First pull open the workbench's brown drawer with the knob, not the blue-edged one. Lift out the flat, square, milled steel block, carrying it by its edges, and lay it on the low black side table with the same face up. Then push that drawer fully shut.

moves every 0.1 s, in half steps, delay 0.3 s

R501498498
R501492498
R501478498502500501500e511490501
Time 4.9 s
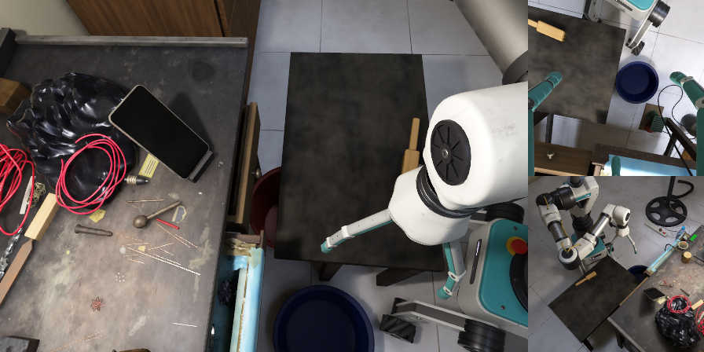C566 R540627277500600500461500408175t500404700i583548700m417548700e551562367

R501458498501500503500e522472498
R502438496e529456497
R502428496e531448496
R501432498e531448496
R501438498e531448496
R501444498e531450496
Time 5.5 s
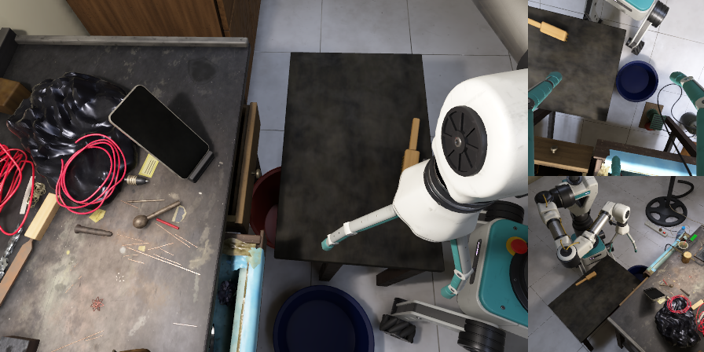C566 R540622277499600500462500408175t500404700i583548700m417548700e554558367

R501446498e531452496
R501450498e531456496
R501462498501500498500e530466495
Re522486498
hold
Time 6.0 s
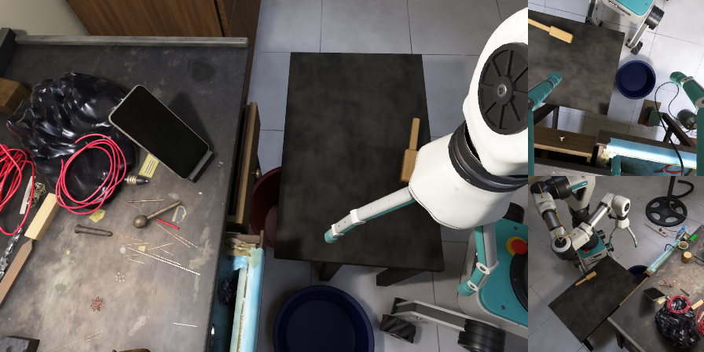C566 R540608277499600500462500408175t500404700i583548700m417548700e561546365

hold
R500498500500500500500
R501496498
hold
hold
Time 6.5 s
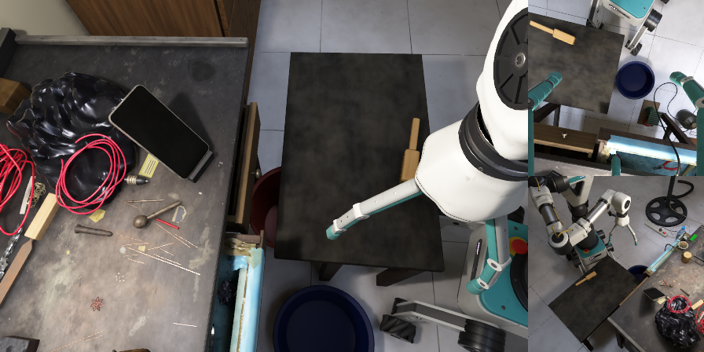C566 R540605277500600500461500408175t500404700i583548700m417548700e563544364

R496504503503498504500t500503500i498499500m502499500
R491512509506494510500t500508500i493496500m507496500
R483524520509488518500t500512500i490494500m510494500
R474536532514484525500t500511500i490495500m510495500
R469544540517480532500t500511500i491495500m509495500
R465552545520476535500t500511500i491495500m509495500
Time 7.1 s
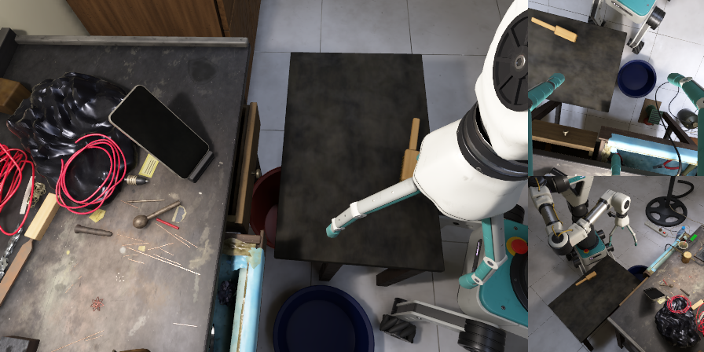C566 R538607279496600502464501407162t500412700i576544700m424544700e564544365

R464554547521474538500t500511500i491494500m509494500
R464556547520474540500t500511500i491494500m509494500
R464558547520474540500t500511500i491494500m509494500
R467560546520476540500t500511500i490495500m510495500
R468560544521474538500t500511500i490495500m510495500
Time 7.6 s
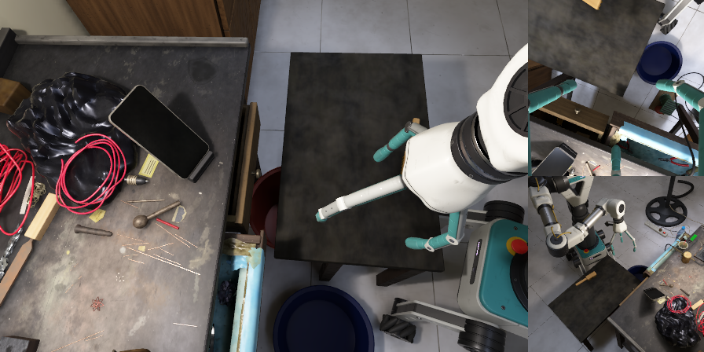C566 R529617288472595512478506403127t500431700i561535700m439535700e566546369

R468562544522474539500t500511500i490495500m510495500
R469562542521474541500t500511500i490494500m510494500
R471564541521474541500t500512500i490494500m510494500
R472564540520474540500t500512500i490494500m510494500e520530517
R472564540520474540500t500512500i490494500m510494500e530546520
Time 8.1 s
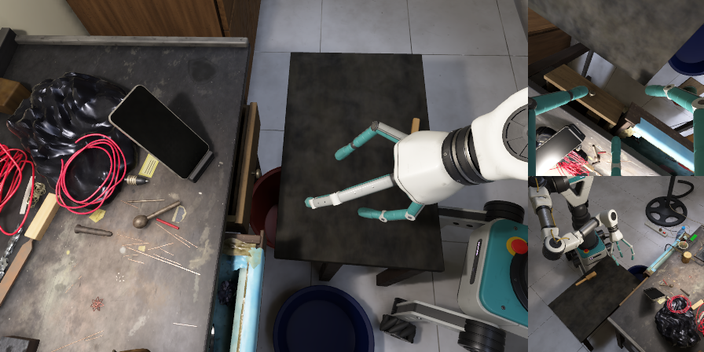C566 R521628297448584518491515402095t500447700i547527700m453527700e569550373

R473564538520474540500t500511500i490494500m510494500e545568526
R473566538521474538500t500506500i495497500m505497500e563590531
R472566540522474539500t500504500i495497500m505497500e573596532
R472566540522474539500t500504499i496498499m504498499e579594531
R476562537521476538500t500510497i488493497m512493497e575582526
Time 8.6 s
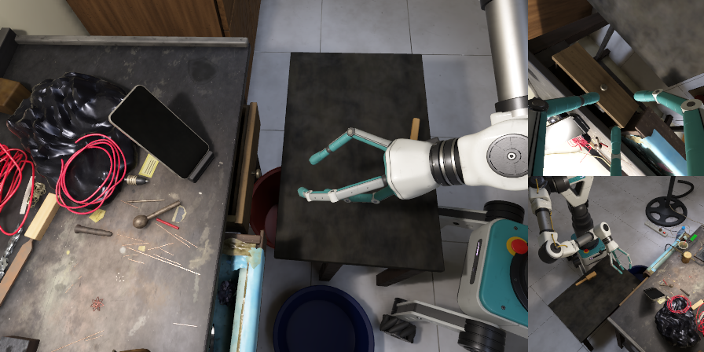C566 R513641307423562517503530405057t500467700i531518700m469518700e577562378

R479558534518478534500t500501499i498499499m502499499e568568520
R483546527515482528500t500496501i502501501m498501501e553552515
R488532518510486519500e540536510
R493518510505490512500m498501501
hold
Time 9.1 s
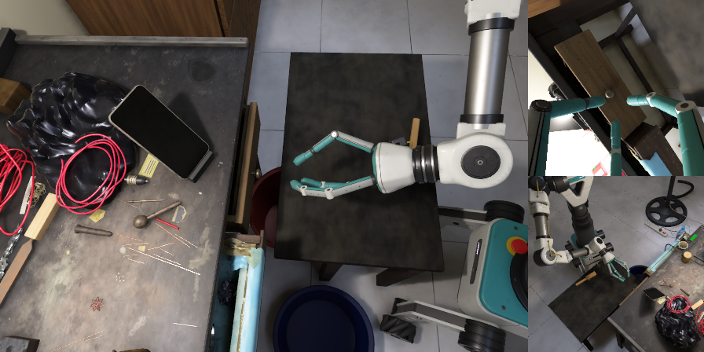C566 R507652314409539511508544411045t500471699i525515699m475515699e591578382

R500502500501498503500
hold
hold
hold
hold
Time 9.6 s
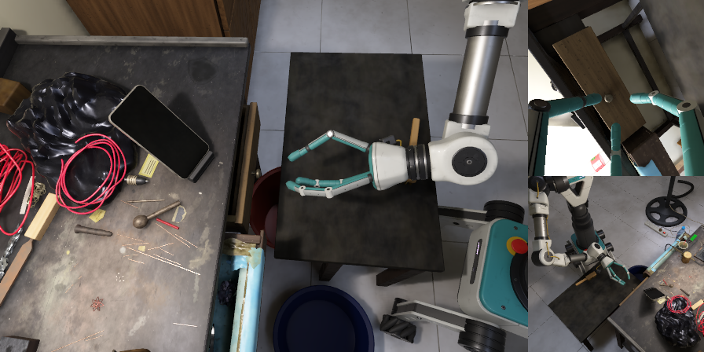C566 R506654315406534508509546412050t500468700i527516700m473516700e594581382

hold
R500494496
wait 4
R488500501t500505500i496497500m504497500e509508500
R474504502e518518500
R454508505502500501500t500505500i495497500m505498500e523530494
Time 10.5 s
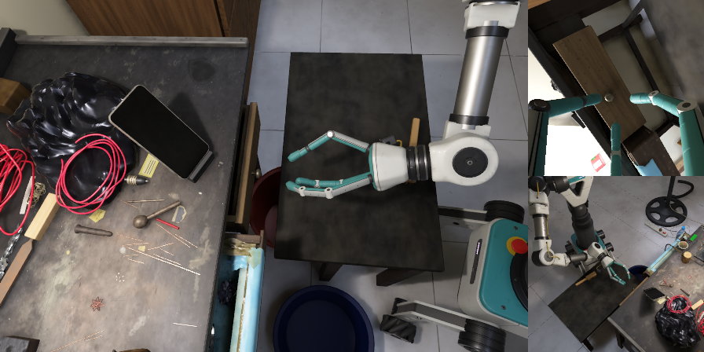C566 R506654315406534508509546412050t500468700i527516700m473516700e594581382

R440512507t500501500i498499500m502499500e516528488
R435510506t500509498i489494497m511494497
R441508505t500502500i498499500m502499500
R451504503t500506499i492496498m508496498
R458502503t500500501i501501501m499500501
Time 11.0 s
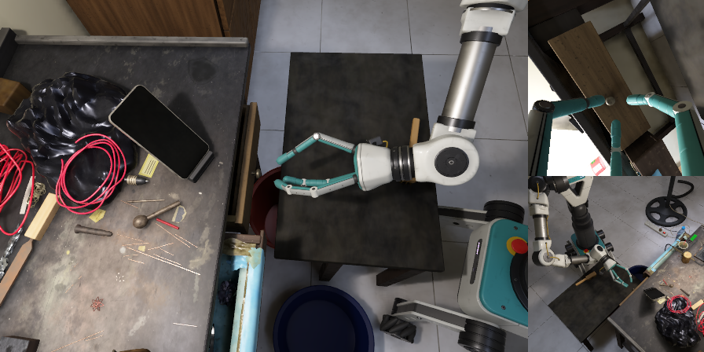C566 R497655316406534508509547412034t500476699i520511699m480512699e596585381

R465500502t500503501i498499501m502498501
R470498500t500503501i499499502m501499502
R480498499t500505500i497498501m503498501
Rt500506500i496498500m504498500
Rt500505500i495497500m505497500
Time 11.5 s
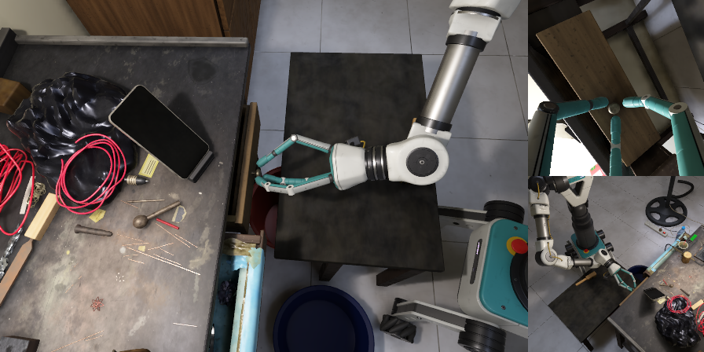C566 R489656317406534508509547412023t500481700i516509700m485509699e594585378

Rt500505500i495497500m505497500
Rt500500499i499500500m505497500
Rt500512496i485492494m514492494
Rt500524490i471483485m528484485
R503496499t500529488i465480481m533481481
R515496497t500522491i472483485m527485486
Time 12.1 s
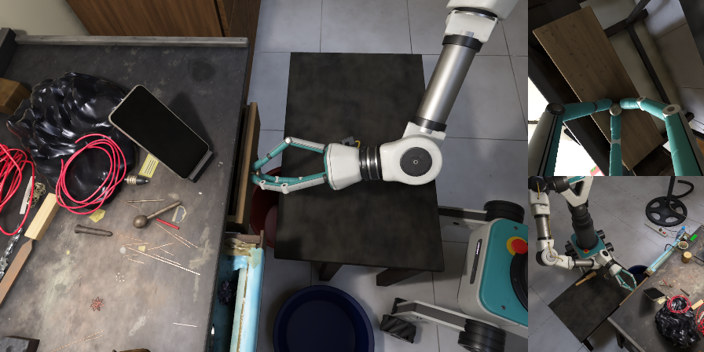C566 R487656317406534508509547412014t500486700i512507700m490506700e593585378

R531496496t500524490i468480483m530482484
R553496494t500527488i465478480m533480481e518504514
R572496493t500530486i461476477m537478478e525506518
R593496491e533510522
R612496489e543514525
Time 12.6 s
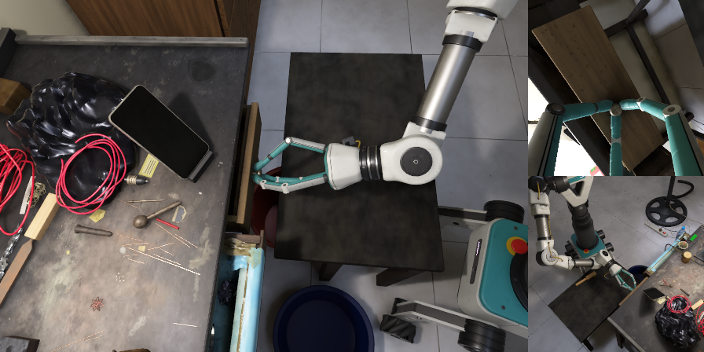C566 R488656317406534508509547412009t500489699i510506699m492505699e594585378

R626496488i462475476m536478478e550518524
R635498488e560524523
R641498486e583536523
R641498486e589540520
R636496486e582534516
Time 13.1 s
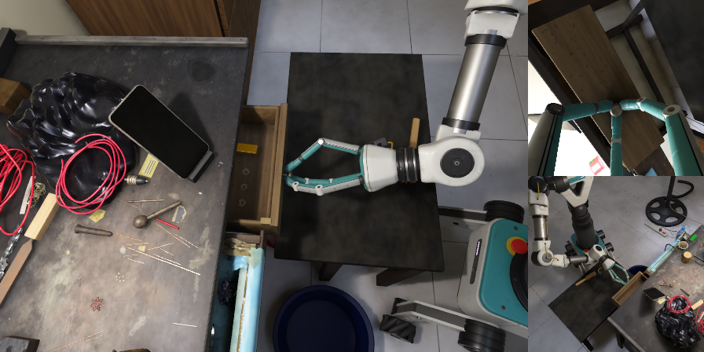C566 R508656315406534508509547412008t500490698i510507699m492505699e602588383

R628496489
R612496489e570526510
R596496490e570526508
R574496492e559522504
R556496493
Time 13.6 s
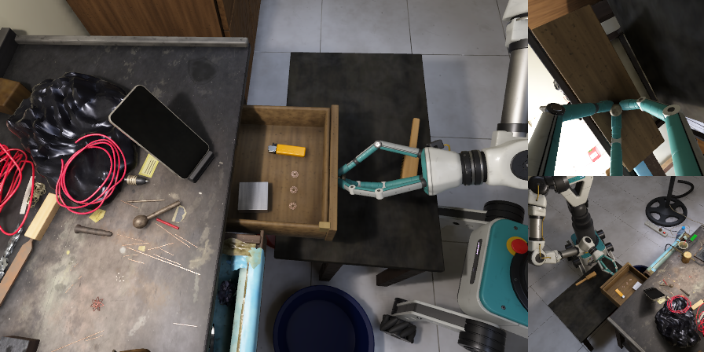C566 R533656313406534508509547412008t500490698i510506699m492505699e618594386

hold
Rt500529487i462474476
R511496497
hold
hold
